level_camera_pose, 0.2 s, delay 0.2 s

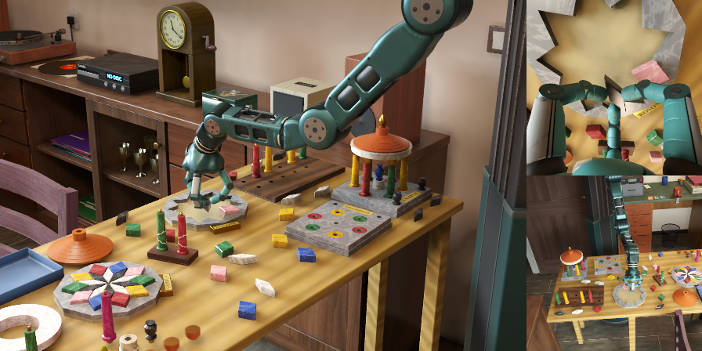R -142 737 1672, 0 100 0, 68 0 -73, 22, tips 0 -19 136, 17 10 136, -17 10 137. Base. Camera 1615, 0 37 93, 100 0 0
R465684668500600500568500427022t500500500i500500500m500500500 B500500500

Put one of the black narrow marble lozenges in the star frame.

R464688668500600500567500426008t500501499i495497497m504497497
